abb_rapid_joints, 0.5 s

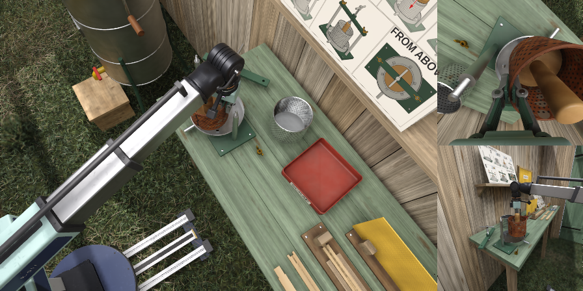R joints -12 99 176 199 -1 -99 -25, 859 167 158, 1 -1 -100, -60 80 -1, 4. Torso joints 583. Base. Camera 617 -218 1003, 17 32 -93, 86 -52 -2
MoveAbsJ [-11.8,99.2,175.7,198.9,-0.5,-98.9,-25.3], vmax, fine, tool0;
g_MoveTo 3.6;
Set_torso [582.8];
Set_base [0.0,0.0,0.0];

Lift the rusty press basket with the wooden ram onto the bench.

MoveAbsJ [-6.4,99.6,145.3,167.8,0.0,-99.7,-45.7], vmax, fine, tool0;
g_MoveTo 0.0;
